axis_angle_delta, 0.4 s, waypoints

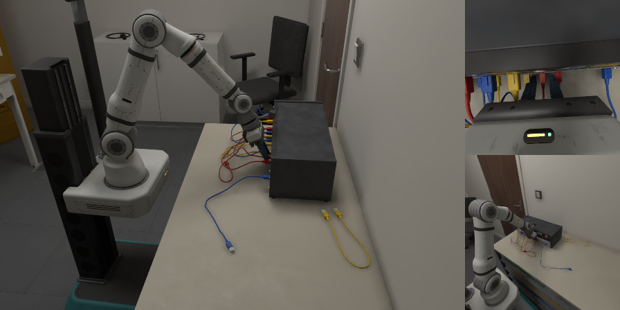R 571 102 57, 43 2 -90, 4 -100 0, 24. Base. Camera 629 -1067 745, -13 85 -51, 99 15 -1

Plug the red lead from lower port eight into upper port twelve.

position: -2.3 -0.7 2.4; rotation: -0.02 0.33 0.94 4.7
base: 0.0 0.0 0.0
